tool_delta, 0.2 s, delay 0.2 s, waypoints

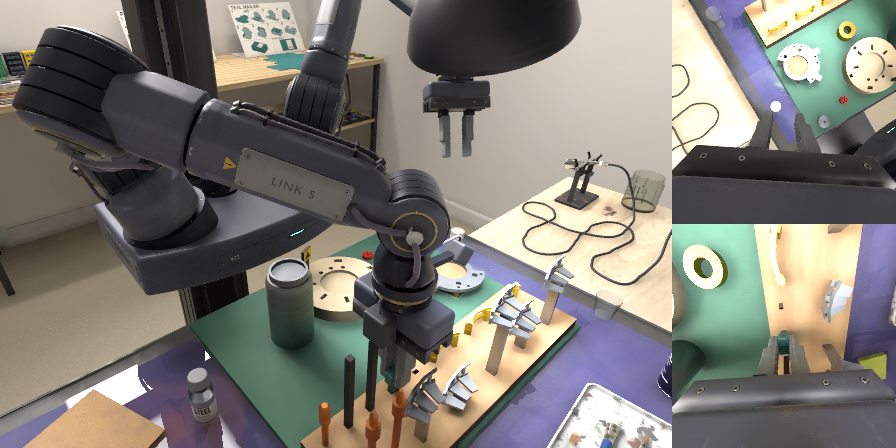R 73 428 371, 0 100 0, 65 0 -76, 13. L 223 291 762, 4 90 -42, -100 0 -9, 28. Base. Camera 488, 0 51 86, 100 0 0

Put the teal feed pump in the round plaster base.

R500500495501500500498 L500500500 B500500500
